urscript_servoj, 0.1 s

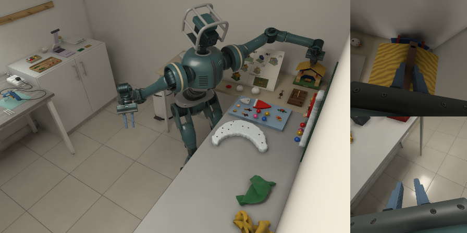R joints -46 29 97 129 -99 94 -8, 166 -572 228, 63 -22 -74, -34 -94 0, 25. L joints 13 106 -30 64 -101 81 89, 233 809 222, -26 47 -84, 88 47 -1, 17. Torso joints 359. Base. Camera 1233 -809 1148, -69 34 -64, 48 87 -6
servoj([-0.8050, 0.5075, 1.6898, 2.2542, -1.7274, 1.6348, -0.1412]) # right
rq_move(197) # right
servoj([0.2298, 1.8463, -0.5322, 1.1088, -1.7697, 1.4148, 1.5526]) # left
rq_move(215) # left
set_torso([0.359])
set_base([0.000, 0.000, 0.0000])

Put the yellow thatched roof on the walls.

servoj([0.2264, 1.8347, -0.5340, 1.0771, -1.7723, 1.4009, 1.5288]) # left
rq_move(255) # left
